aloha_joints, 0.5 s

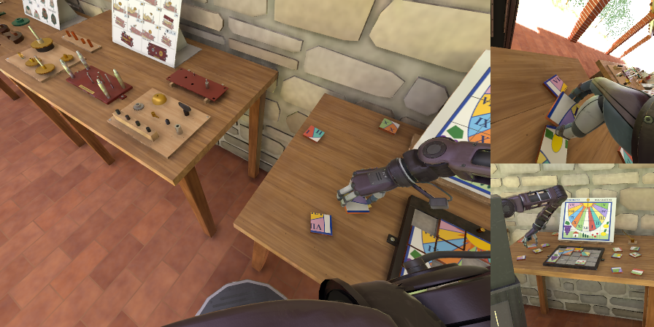R joints -3 97 -35 108 135 -43 -96, 302 -339 909, 0 0 -100, 20 98 0, 52, tips 13 6 105, 20 70 106, 5 71 106, -9 36 48, -18 35 43. Torso joints 722. Base. Camera 120 -17 1432, 55 -11 -83, -19 -98 0
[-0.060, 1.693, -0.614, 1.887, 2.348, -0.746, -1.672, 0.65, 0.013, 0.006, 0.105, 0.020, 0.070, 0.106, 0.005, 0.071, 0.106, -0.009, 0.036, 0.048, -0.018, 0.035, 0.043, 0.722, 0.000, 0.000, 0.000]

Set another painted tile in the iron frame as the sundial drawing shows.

[-0.037, 1.741, -0.703, 1.853, 2.356, -0.979, -2.066, 0.46, 0.014, 0.015, 0.105, 0.020, 0.066, 0.105, 0.005, 0.067, 0.105, -0.009, 0.035, 0.048, -0.018, 0.035, 0.044, 0.722, 0.000, 0.000, 0.000]
